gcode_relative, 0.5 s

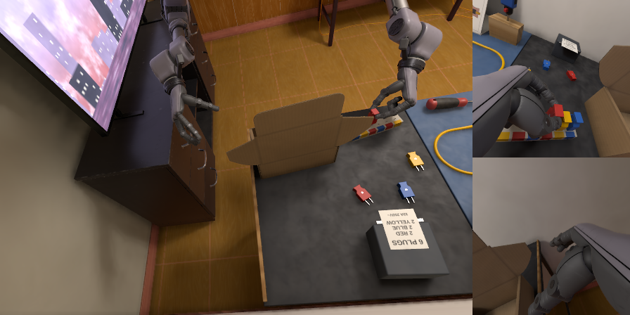R 406 -228 185, 40 75 -53, 89 -46 3, 96, tips 15 -12 123, 26 105 124, 5 106 125, -16 106 122, -40 102 103. L 391 271 81, 17 -80 -57, -93 -32 18, 6, tips 15 -31 124, 22 -60 125, 5 -45 62, -12 -43 55, -28 -40 51. Base. Camera 870 -55 700, -53 -15 -83, 5 98 -20

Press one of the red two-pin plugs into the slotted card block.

T2 G91 G1 X-1.2 Y0.2 Z-9.9 A0.0 B0.0 C0.0 S0.0
